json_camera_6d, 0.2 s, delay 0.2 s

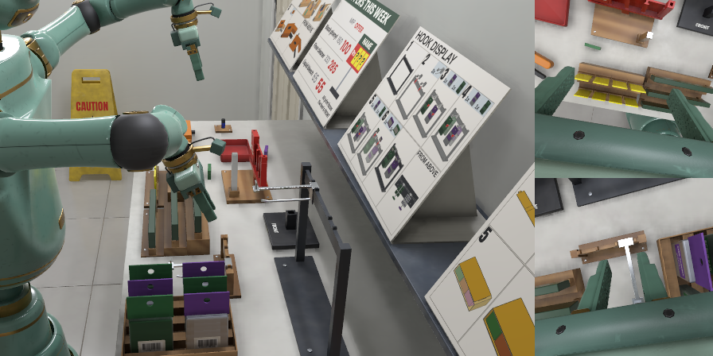R -122 69 1367, 40 80 45, 14 43 -89, 32. L -183 -291 1728, 21 87 45, 14 43 -89, 110. Base. Camera 856, 4 -90 -43
{"right": {"position": [-0.122, 0.069, 1.367], "rotation": [0.908, -0.414, -0.060, 0.138, 0.433, -0.891], "gripper": 0.032}, "left": {"position": [-0.183, -0.291, 1.728], "rotation": [0.967, -0.253, 0.026, 0.137, 0.433, -0.891], "gripper": 0.110}, "base": [0.000, 0.000, 0.000]}

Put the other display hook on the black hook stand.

{"right": {"position": [-0.129, 0.129, 1.396], "rotation": [0.908, -0.414, -0.059, 0.139, 0.433, -0.890], "gripper": 0.032}, "left": {"position": [-0.183, -0.290, 1.728], "rotation": [0.967, -0.253, 0.026, 0.137, 0.433, -0.891], "gripper": 0.110}, "base": [0.000, 0.000, 0.000]}
